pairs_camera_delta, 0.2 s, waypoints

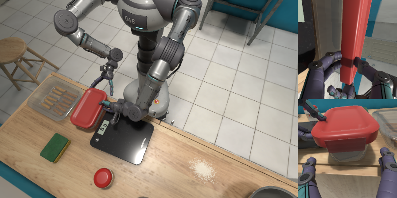R -210 -37 714, -31 94 -14, -94 -29 15, 83, tips 0 -50 96, 8 49 97, -8 49 97. L -189 25 656, -88 -11 46, -34 -52 -78, 11, tips 0 12 95, 8 -10 97, -8 -10 97. Camera 657, 0 -45 -89

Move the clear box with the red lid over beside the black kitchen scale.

R: position x=-8 y=+23 z=-4 index index_x=+0 index_y=+0 index_z=+0 middle middle_x=+0 middle_y=+0 middle_z=+0 | L: position x=+0 y=+0 z=+0 rotation rx=+0.0 ry=-0.1 rz=+0.0 grip=-11 thumb thumb_x=+0 thumb_y=-33 thumb_z=-27 index index_x=+0 index_y=+31 index_z=-23 middle middle_x=+0 middle_y=+31 middle_z=-24
